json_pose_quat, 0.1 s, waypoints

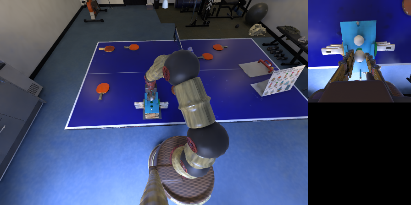R 553 188 227, -1 -1 -100, -1 -100 1, 36. Base. Head -3 60. Camera 45 191 1038, 49 -3 -87, -5 -100 0
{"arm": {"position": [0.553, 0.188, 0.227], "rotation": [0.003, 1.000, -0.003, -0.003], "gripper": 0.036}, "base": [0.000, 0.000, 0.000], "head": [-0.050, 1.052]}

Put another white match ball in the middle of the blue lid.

{"arm": {"position": [0.554, 0.188, 0.201], "rotation": [0.000, 1.000, -0.006, 0.000], "gripper": 0.035}, "base": [0.001, 0.000, 0.000], "head": [-0.054, 1.054]}
